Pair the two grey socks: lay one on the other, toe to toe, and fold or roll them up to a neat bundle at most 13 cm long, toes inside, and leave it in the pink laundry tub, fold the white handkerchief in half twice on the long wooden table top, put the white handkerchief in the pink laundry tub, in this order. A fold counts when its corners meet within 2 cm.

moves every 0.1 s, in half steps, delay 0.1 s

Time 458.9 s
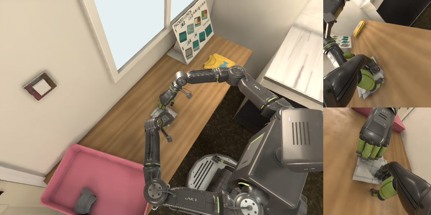C559 R510738392507600504416508446037t515521625i521573625m504573625r488573621l472575609e600684408 L505740361489599513428502431015t516465622i521437624m504434625r488435622l472433609e495685266

Lt500501501i500501500m500502500r500504500l500503500
Lt500506503i500500501m500500501l500503500
Lt499506503i500501501r500503500l500503500
Lt499505503i500499501m500500501r500502500
Ri500502501 Lt499504502r500502500l500502500
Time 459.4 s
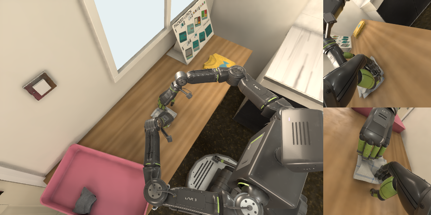C559 R510739392507600504416508446037t515521625i521573625m504573625r488573621l472575609e600684408 L505740361489599513428502431003t516459621i520442624m504438624r488441622l472439609e495685266

Lt500504501r500502500l500502500
Lm500501500r500502500l500502500
hold
hold
L502500501t500501501
Ri500502500 Li501499501
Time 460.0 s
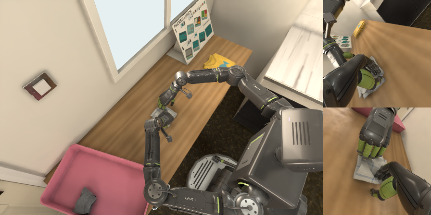C559 R510738392507600504416508446037t515521625i521572626m504573625r488573621l472575609e600684408 L505740361489599513428502431009t516464623i520441624m504439625r488444622l472442609e495685266

Lt500501501
L500500500
Lr500501500l501501500
Lt500496499i500502500m500502500
Lt501489496i499506498m500504499
Rm500501500 Lt502481492i499510496m500506498r500501500l500501500
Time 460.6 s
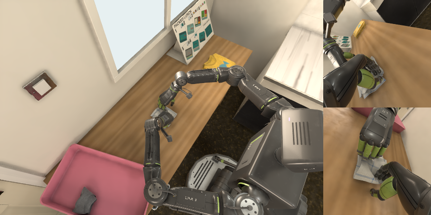C559 R510738392507600504416508446037t515521625i521573625m504573625r488573621l472575609e600684408 L505740361489599513428502431007t516463623i521442625m504440625r488445622l473443609e495685266

Lt502482492i499510496m501506498
Lt500493498i500505499m500502500
Lt500496499i500503499
R502494501 Lt500493498i500505499m500501500r500501500l500501500
R502474501m500501501 Lt501490497i500507498m500503499r500502500l500502500
R506450502 Lt500493497i500505498m500502499
